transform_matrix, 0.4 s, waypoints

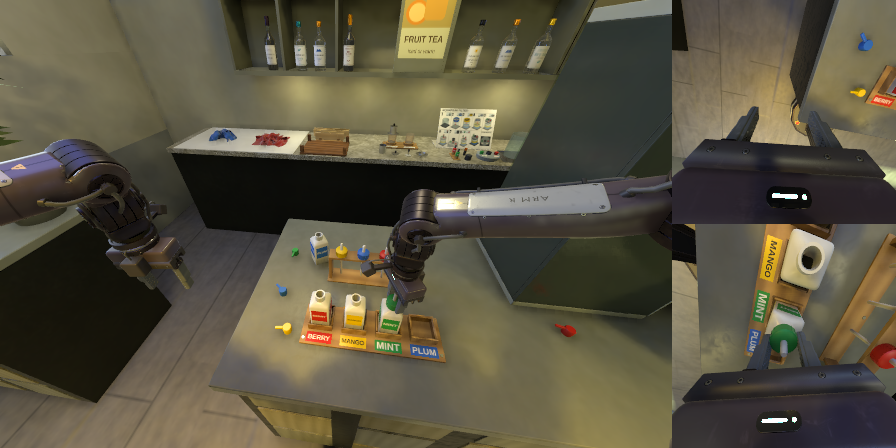R 462 -151 136, 0 0 -100, 97 25 0, 36. L 456 380 221, 0 0 -100, 1 -100 0, 72. Base. Camera 142 1 646, 78 0 -63, 0 -100 0
right matrix: -0.252 0.968 0.001 0.462 0.968 0.252 0.000 -0.151 0.000 0.001 -1.000 0.136; gripper: 0.036
left matrix: 1.000 0.005 -0.001 0.456 0.005 -1.000 -0.004 0.380 -0.001 0.004 -1.000 0.221; gripper: 0.072
base: 0.000 0.000 0.000

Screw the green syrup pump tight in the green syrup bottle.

right matrix: 0.590 0.808 -0.003 0.460 0.808 -0.590 -0.005 -0.150 -0.006 0.001 -1.000 0.136; gripper: 0.030
left matrix: 1.000 0.005 -0.001 0.456 0.005 -1.000 -0.003 0.380 -0.001 0.003 -1.000 0.221
